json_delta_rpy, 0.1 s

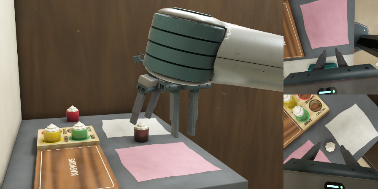R 596 -123 87, 31 -14 -94, -39 -92 0, 85. L 436 135 123, 0 0 -100, -87 -49 0, 37. Base. Camera 409 924 368, 17 -97 -18, -98 -18 1

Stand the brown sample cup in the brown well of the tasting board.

{"right": {"position": {"x": -0.3, "y": -0.1, "z": -12.1}}}
